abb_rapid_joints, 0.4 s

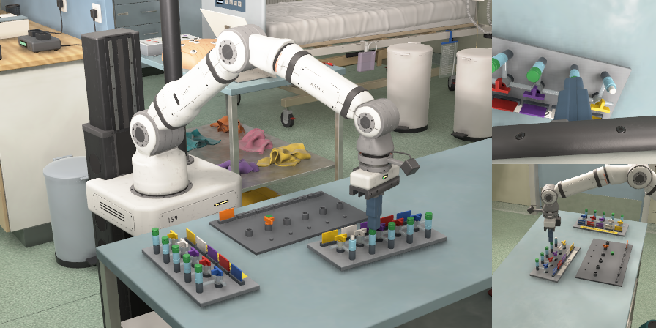R joints -7 46 65 0 69 0, 730 87 943, 0 0 -100, 13 -99 0, 0. Torso joints 445. Base. Camera 1713 -1031 1604, -74 59 -34, 63 77 -3
MoveAbsJ [-7.5,46.4,64.6,-0.2,68.8,0.2], vmax, fine, tool0;
g_MoveTo 0.0;
Set_torso [445.4];
Set_base [0.0,0.0,0.0];

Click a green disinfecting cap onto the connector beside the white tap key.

MoveAbsJ [-7.5,47.4,65.2,-0.3,67.3,0.3], vmax, fine, tool0;
g_MoveTo 0.1;
Set_base [0.2,0.0,0.0];
